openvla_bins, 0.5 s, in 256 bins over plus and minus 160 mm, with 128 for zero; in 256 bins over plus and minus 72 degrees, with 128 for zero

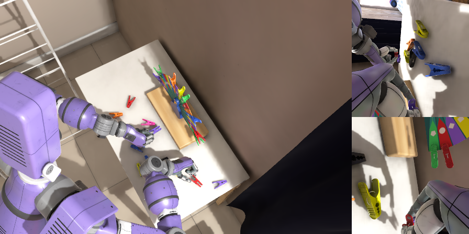R 64 244 1436, 48 69 54, 66 -69 30, 7, tips 15 30 124, 15 61 125, 6 44 72, -10 40 64. L -110 73 1500, 59 -22 78, -63 -72 28, 7, tips 16 -29 123, 16 -58 124, 6 -44 72, -10 -41 64. Base. Camera 1462, 3 -38 -93

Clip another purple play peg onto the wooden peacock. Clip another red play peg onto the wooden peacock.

108 77 66 165 95 151 0 129 133 125 129 123 125 128 128 124 128 129 124 144 77 64 94 87 103 0 128 124 126 129 133 126 128 128 124 128 128 124 128 128 128
